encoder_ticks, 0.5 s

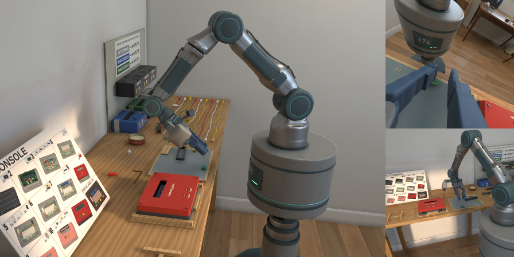R joints 0 41 103 15 84 3, 400 63 87, -72 25 -64, 23 97 11, 27. Torso joints 130. Base. Camera 745 1328 660, -22 -91 -35, -98 22 4
2046,2512,3224,2214,3007,2080,27,130,0,0,2048

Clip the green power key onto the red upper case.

2068,2510,3255,2239,2974,2139,27,130,0,0,2048
